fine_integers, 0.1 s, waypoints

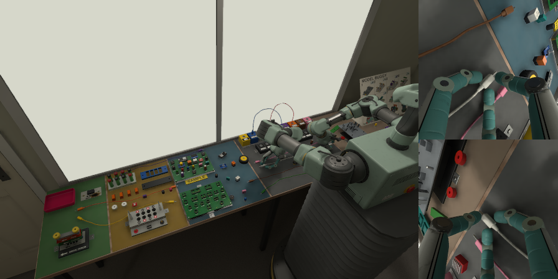R 467 -267 18, 0 -67 -75, 1 75 -67, 24, tips 0 -21 147, 18 8 146, -18 8 146. L 468 198 18, 0 67 -75, -1 74 67, 24, tips 0 21 146, 18 -8 146, -17 -8 146. Base. Camera -338 821 1099, 70 -25 -67, -35 -94 -2
46723,-26674,1797,-119,-29333,11187,2404,0,-2075,14698,1799,825,14580,-1763,838,14571,46832,19839,1793,138,-29330,-11212,2364,0,2052,14611,1814,-835,14564,-1711,-819,14584,0,0,0

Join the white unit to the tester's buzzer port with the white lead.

46713,-26786,1668,-120,-29313,11175,783,0,-1268,14652,906,535,14677,-1038,571,14648,46803,19897,1693,168,-29370,-11161,1192,0,1287,14415,941,-521,14297,-803,-456,14314,15,-47,-1
